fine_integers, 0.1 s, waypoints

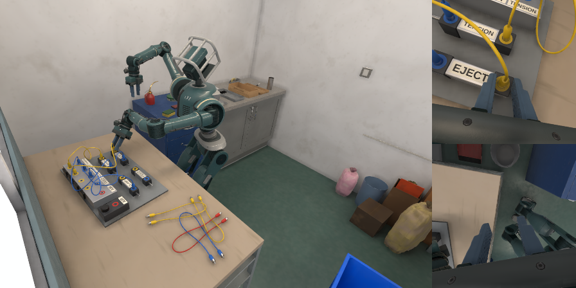R 363 -260 264, 2 1 -100, -78 -62 -2, 40. L 552 34 65, 57 32 -76, 48 -88 -1, 24. Base. Camera 594 1260 817, -43 -74 -52, -89 45 8
36259,-25999,26383,-28125,13625,-274,3993,55213,3367,6533,-26989,-6818,-9989,2394,0,0,0

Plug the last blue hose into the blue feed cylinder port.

36216,-26009,26324,-28124,13625,-279,3993,53899,2610,9198,-26976,-6859,-10026,2394,6,31,1
